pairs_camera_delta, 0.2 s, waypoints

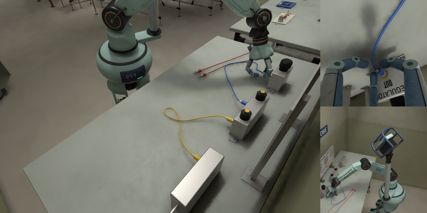R 472 -142 870, 30 86 42, 87 -5 -50, 26, tips 0 -21 132, 18 11 133, -18 11 132. Camera 1430, -6 -71 -71

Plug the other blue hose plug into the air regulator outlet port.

position x=+0 y=-3 z=-2 rotation rx=-2.7 ry=-2.1 rz=-2.6 grip=+1 thumb thumb_x=+0 thumb_y=+0 thumb_z=+0 index index_x=+0 index_y=+0 index_z=+0 middle middle_x=+0 middle_y=+0 middle_z=+0
